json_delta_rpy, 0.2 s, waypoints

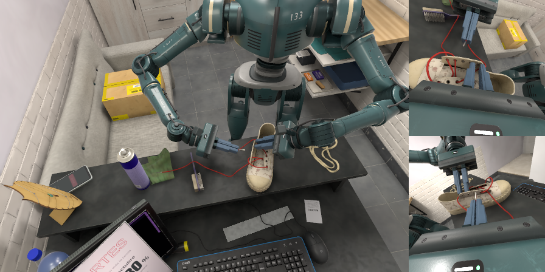R 461 -92 74, 7 97 -24, 98 -11 -15, 1. L 432 -11 78, -17 -78 -61, -98 9 16, 10. Base. Camera 951 -30 785, -59 -19 -79, -20 98 -9

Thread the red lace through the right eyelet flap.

{"right": {"position": {"x": 0.0, "y": 0.0, "z": 0.3}, "grip": 0.00}, "left": {"position": {"x": 0.4, "y": -2.0, "z": 0.0}, "rotation": {"roll": -1.5, "pitch": 0.2, "yaw": -0.1}}, "base": {"forward": 0.1, "left": -0.3, "turn_left": 0.0}}
